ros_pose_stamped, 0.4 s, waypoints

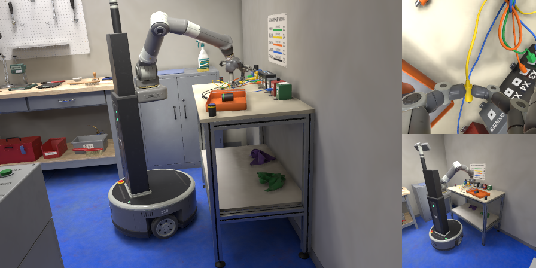R 585 -250 928, 40 14 -91, 85 32 42, 7, tips 0 -17 157, 30 124 158, 0 13 159, -30 126 155. Base. Camera -406 -2128 1274, 33 89 -30, 93 -37 -8
pose: {position: {x: 0.5846, y: -0.2504, z: 0.9278}, orientation: {x: 0.555, y: 0.803, z: 0.173, w: 0.126}}
gripper: {position: 0.0068}
thumb: {thumb_x: 0.0000, thumb_y: -0.0171, thumb_z: 0.1566}
index: {index_x: 0.0303, index_y: 0.1241, index_z: 0.1576}
middle: {middle_x: 0.0000, middle_y: 0.0130, middle_z: 0.1587}
ring: {ring_x: -0.0303, ring_y: 0.1261, ring_z: 0.1554}
base: {forward: 0.0000, left: 0.0000, turn_left: 0.000}

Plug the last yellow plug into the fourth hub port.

pose: {position: {x: 0.6233, y: -0.2379, z: 0.9202}, orientation: {x: 0.375, y: 0.883, z: 0.260, w: 0.111}}
gripper: {position: 0.0000}
thumb: {thumb_x: 0.0000, thumb_y: -0.0010, thumb_z: 0.1471}
index: {index_x: 0.0303, index_y: 0.1272, index_z: 0.1544}
middle: {middle_x: 0.0000, middle_y: -0.0131, middle_z: 0.1408}
base: {forward: 0.0002, left: 0.0000, turn_left: 0.000}
